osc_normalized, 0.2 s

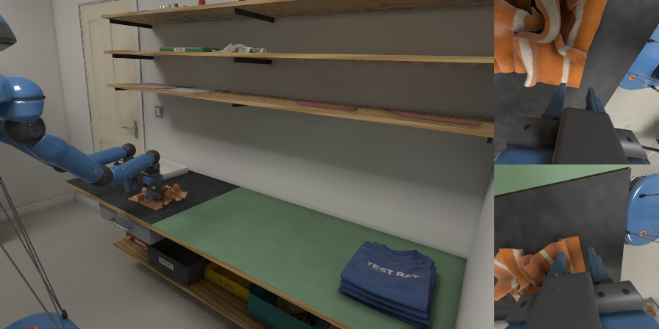R 657 -98 68, 0 0 -100, -100 -1 0, 43. L 648 95 68, 0 0 -100, -99 -14 0, 41. Base. Camera -310 -1417 758, 77 57 -30, 61 -79 4

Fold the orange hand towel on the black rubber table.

[0.000, 0.000, 0.000, 0.000, 0.000, 0.000, 0.09, 0.000, 0.000, 0.000, 0.000, 0.000, 0.000, 0.13, 0.000, 0.000, 0.000]
